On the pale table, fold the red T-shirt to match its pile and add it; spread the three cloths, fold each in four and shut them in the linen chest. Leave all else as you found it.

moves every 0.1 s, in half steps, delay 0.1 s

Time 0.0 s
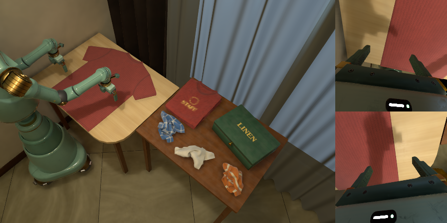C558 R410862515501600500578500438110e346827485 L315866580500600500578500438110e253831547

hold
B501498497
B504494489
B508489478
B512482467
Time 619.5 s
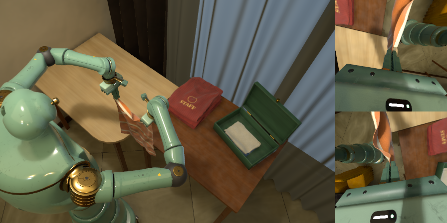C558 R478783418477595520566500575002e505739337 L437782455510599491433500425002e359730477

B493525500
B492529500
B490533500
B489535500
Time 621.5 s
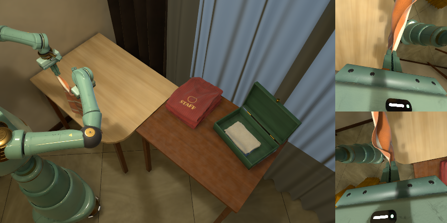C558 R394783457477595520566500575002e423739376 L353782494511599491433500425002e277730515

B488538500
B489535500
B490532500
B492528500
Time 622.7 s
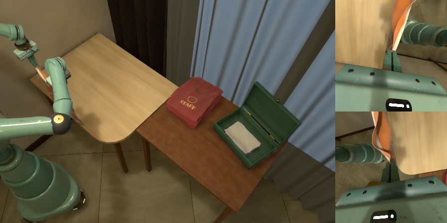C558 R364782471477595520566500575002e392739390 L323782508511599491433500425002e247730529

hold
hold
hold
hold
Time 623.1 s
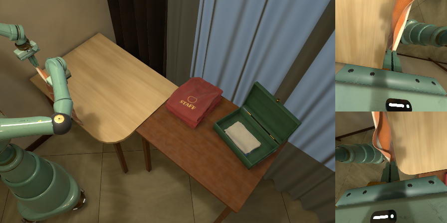C558 R364783471477595520566500575002e392739390 L323782508511599491433500425002e247730529

hold
hold
hold
hold
hold
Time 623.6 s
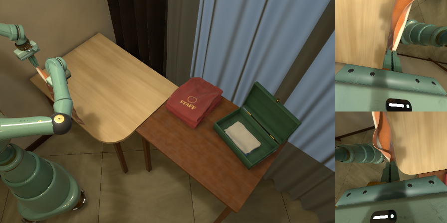C558 R364783471477595520566500575002e392739390 L323782508511599491433500425002e247730529

hold
hold
hold
hold
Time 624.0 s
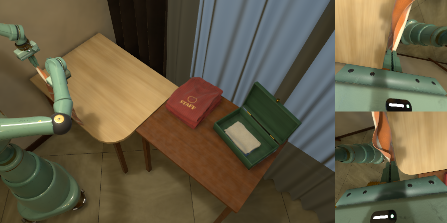C558 R364783471477595520566500575002e392739390 L323782508511599491433500425002e247730529

hold
hold
R492500498 L488500503
R484502499500500498500 L476504505502500500500
R474508497502502496500 L460510508504500500500
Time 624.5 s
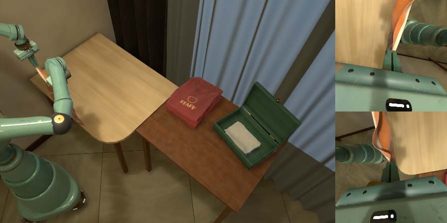C558 R363783471477595520566500575002e392739390 L321782508511599491433500425002e244730530

R468512497502502494500 L452514510506498500500
R470518495502502494500 L454520510506498500500
R476520495 L462522510506500500500
R488524497500500496500 L474526507
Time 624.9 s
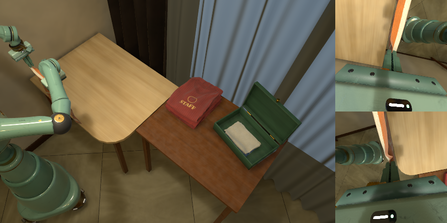C558 R357786471481596522567496574002e392741391 L312786511511599495434504425002e235732531

R496528496500500496500 L484530505504500502500
R498536496500500496500 L490536504
R500542496500500496500 L492542504504498500500
R500548496500502496500 L492546502
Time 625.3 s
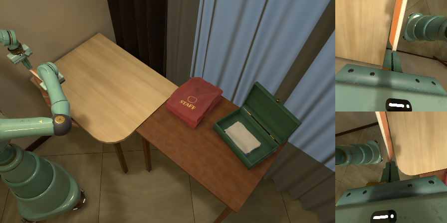C558 R356793470484596522567495574002e390745391 L309793512511599498434505425002e233736530

R502548496500502496500 L494548502
R504540496 L496542502502500500500
R504530496 L498530500
R504516496500500498500 L498514502
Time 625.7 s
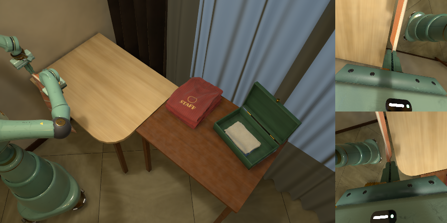C558 R356803470485597522567494574002e389750390 L308803512511599499434506425002e232741529

hold
hold
R504498498498500498500
hold
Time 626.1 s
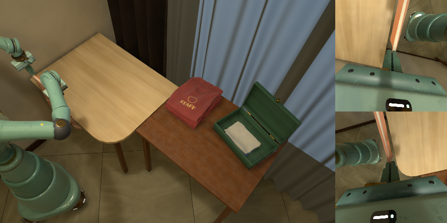C558 R356804470486597522567493574002e389750390 L308804512511599499434507425002e232742529

hold
hold
R502502498 L498502502
R502510498e502508500 L498510502e500510500
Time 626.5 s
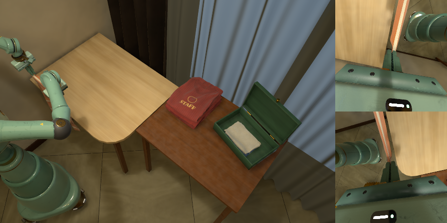C558 R356804470486597521567493574002e389750390 L308804512511599499434507425002e232742529

R504518498e502516500 L498518502e500520502
R504526498e504524500 L498528502e500528502
R504536498e504532500 L498536502e500534502
R504544498e502538500 L496542502e500540502
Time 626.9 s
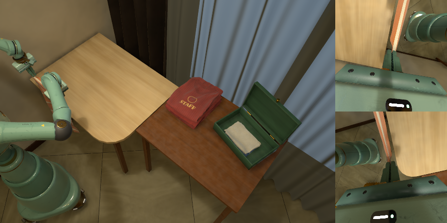C558 R356809470486597521567493574002e389756390 L309809512511599499434506425002e232748529

R504550498e502542500 L496550502e500546500
R502548498e502542500 L498550502e502546500
R502542498e502538500 L498542502e502540502
R504536498e504534500 L498536502e500536504
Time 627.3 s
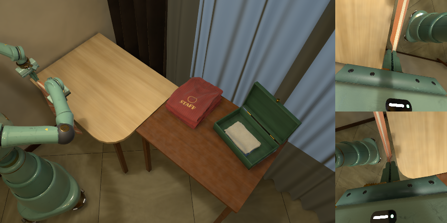C558 R356819470486597521567494574002e389763390 L308819512511599499434506425002e232756529

R504538496e504536500 L498536502e500538504
R502540496e504540500 L498540502e502540504
R504542498e504540502 L498542502e502540504
R504542498e504540502 L498542502e500542504
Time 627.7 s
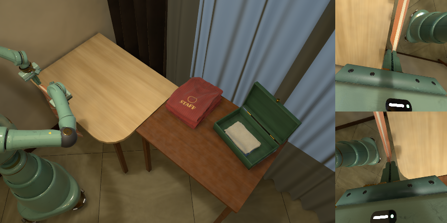C558 R356829470486597521567494574002e390774391 L308829512511599499434506425002e233767530

R502540498e504540502 L498540502e500542504
R502540498e504540502 L498540502e500542504
R504538498e506538502 L498538502e502540504
R504540498e506540502 L498540502e502542504
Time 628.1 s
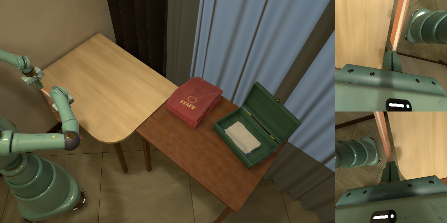C558 R356837470486597521567494574002e390781391 L308837512511599499434506425002e233774530

R504540498e506540502 L498542504e500540504
R502540498e506538502 L498540504e502540506
R502538498e506538504 L498536502e502540506
R504542498e506540502 L498540502e502542506
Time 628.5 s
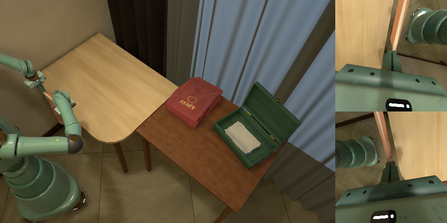C558 R356847470486597521567493574002e392792391 L308847512511599499434506425002e233785532

R504540498e506540502 L498540502e502542506
R504540498e506540502 L498540502e502542506
R504538498e506538502 L498538502e502538506
R504538498e508536504 L498536502e502536506
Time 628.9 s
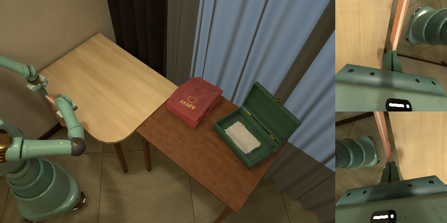C558 R356857470486597521567494574002e393801392 L308856512511599499434506425002e233795533

R504538498e508536504 L498536502e502538508
R502538498e508538504 L498538502e502540508
R502532498e510536504 L498534502e502538508
R504524498e512530503 L498524502e502532510
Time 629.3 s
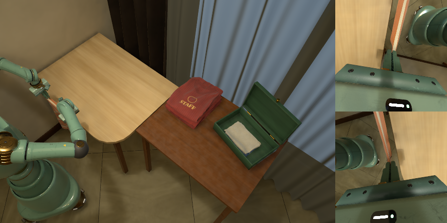C558 R356865470486597521567494574002e395809393 L309865512511599499434506425002e234803534

R504514498e508518504 L498514502e502520508
hold
hold
hold
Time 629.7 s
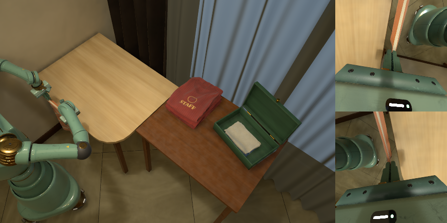C558 R356868470486597521567493574002e396812393 L309868512511599499434506425002e234806535

hold
L498500502
hold
hold
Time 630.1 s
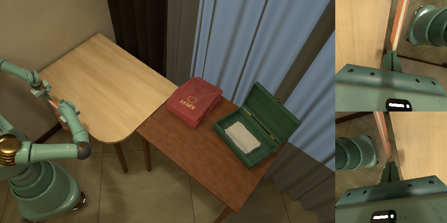C558 R356868470486597521567494574002e396812393 L308868512511599499434506425002e234806535

R504512502496500496500 L502512504502500504500
R506526508494500496500 L506526508502500506500
R513542513492500496500 L513542513502500506500
R519550517492500496500 L517552519500500504500
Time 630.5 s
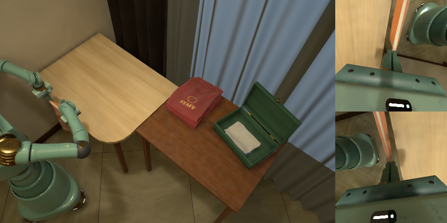C558 R357873471487598518567495574002e394814396 L310873513508600499434505425002e237808534

R521556519492500496500 L517556521500498504500
R521554521492500496500 L517554523498500504500
R523548521492500496500 L519548525498500504500
R523542523494500496500 L519542527
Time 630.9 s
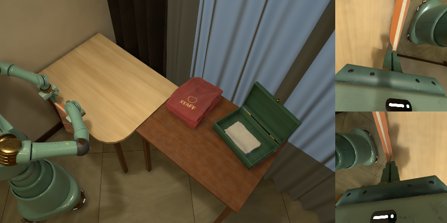C558 R361884476489599512567499574002e391818402 L314885518505600497434501425002e242814532

R525536525494500496500 L521534529500500502500
R527526527496500496500 L523526531500500502500
R531520531496500496500 L528520535502500502500
R536518534496500494500 L532518537
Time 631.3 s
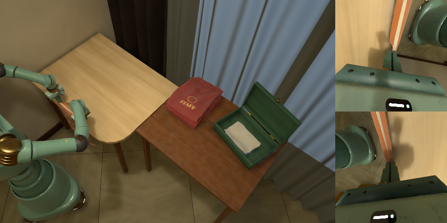C558 R367891482490599508566500575002e387821409 L320891524503600497434500425002e248817530

R538514536 L534514540502500502500
R538510538498500494500 L532510541
R532506533 L528504535504498502500
R523502521498500496500 L519500525
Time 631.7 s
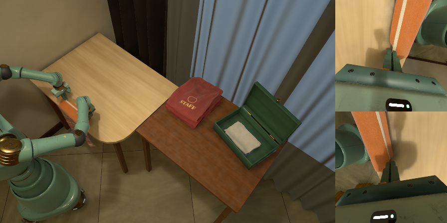C558 R374894490493600506566500575002e382821417 L326894532502600497434499425002e256818527

R514498509 L511498514
hold
hold
L498498502
